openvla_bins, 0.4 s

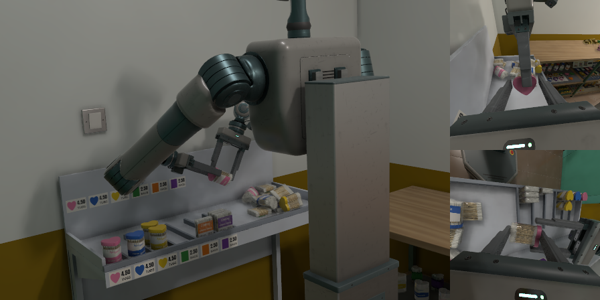R -13 89 1967, -32 94 -15, -83 -35 -44, 78. L -45 85 1956, 84 31 43, 47 -4 -88, 73. Base. Camera 630, -5 -98 -19

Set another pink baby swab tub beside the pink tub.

128 128 128 129 128 129 150 129 128 129 127 128 128 117 128 128 128
